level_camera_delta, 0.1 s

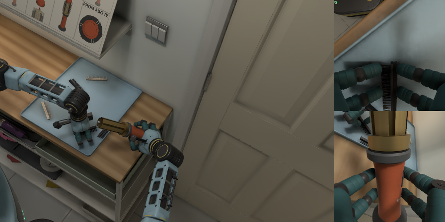R 43 1098 663, -43 58 69, 30 -63 72, 34, tips 18 -25 130, 19 25 130, -19 24 130, -19 -24 131. L -171 1214 707, 0 100 0, -42 0 91, 17, tips 19 16 108, 19 -17 108, -19 -16 108, -19 17 108. Base. Camera 1213, 11 81 57, 99 -13 0

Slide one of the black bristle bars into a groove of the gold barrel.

R506504492496505499485t500531485i500454472m500455472r500545472 L507482501505505497485t500497499i500504498m500504498r500496498 B500500500
